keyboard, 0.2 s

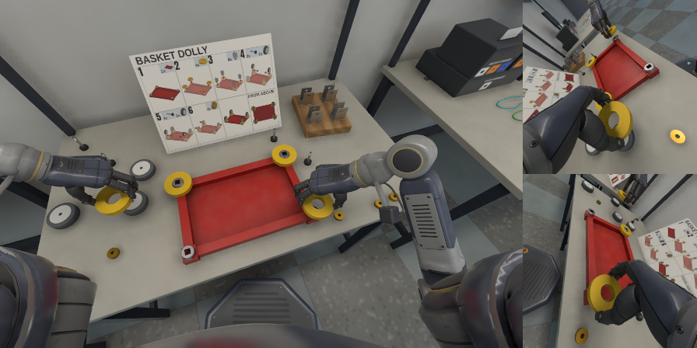R 146 507 240, 0 100 0, -98 0 21, 70, tips 15 5 125, 24 88 125, 6 90 125, -10 43 56, -22 42 51. L -351 465 234, 0 100 1, -95 0 -30, 69, tips 15 -4 124, 24 -88 125, 6 -87 125, -10 -42 56, -22 -42 51. Base. Head 0 57. Camera 597, 0 84 54, 100 0 0

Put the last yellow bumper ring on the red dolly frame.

R> a3 f7 s2 q1 x15 L> d32 f1 s20 e8 x14
